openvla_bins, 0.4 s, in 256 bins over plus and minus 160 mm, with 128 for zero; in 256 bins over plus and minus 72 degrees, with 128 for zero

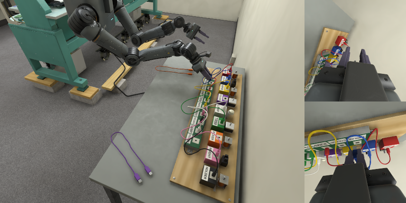R 349 -153 1092, 66 69 30, 37 -64 67, 15. L 355 -417 1192, 86 50 14, 50 -74 -45, 33. Base. Camera 734, 0 -72 -69

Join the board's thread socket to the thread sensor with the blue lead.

134 133 137 128 128 128 0 128 128 128 128 128 128 89 128 128 128
